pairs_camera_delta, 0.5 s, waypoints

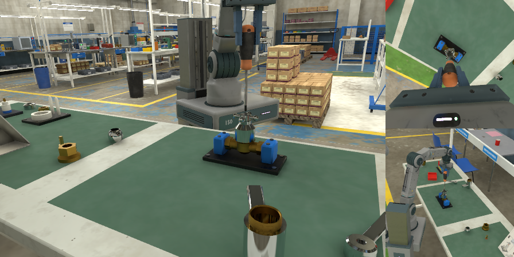R 127 -205 652, 4 95 30, -99 9 -13, 31. Base. Camera 325, -4 -95 -32

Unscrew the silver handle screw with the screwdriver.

position x=-1 y=+11 z=+3 rotation rx=+0.0 ry=-0.1 rz=+0.0 grip=-10 | base forward=+0 left=+0 turn_left=+0.0
